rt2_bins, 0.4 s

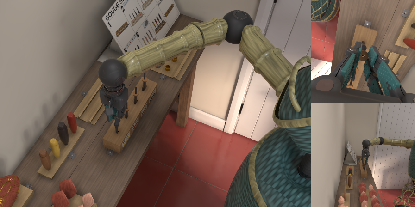R 665 93 168, 0 -1 -100, 93 38 0, 16. Base. Camera -61 630 1497, 41 -41 -81, -68 -74 3

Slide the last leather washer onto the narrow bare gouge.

0 128 128 121 128 128 128 235 128 128 128
